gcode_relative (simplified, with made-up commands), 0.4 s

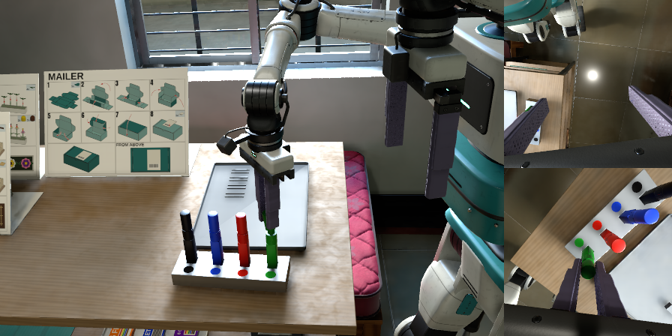R 466 -80 934, 1 0 -100, 33 -95 1, 21. L 308 208 1200, 0 0 -100, 0 100 0, 128. Base. Camera 599 831 1591, -10 -86 -51, -99 16 -7

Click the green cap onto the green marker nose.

T1 G91 G1 X0.0 Y-0.3 Z-3.2 A0.0 B0.0 C0.0 S0.0
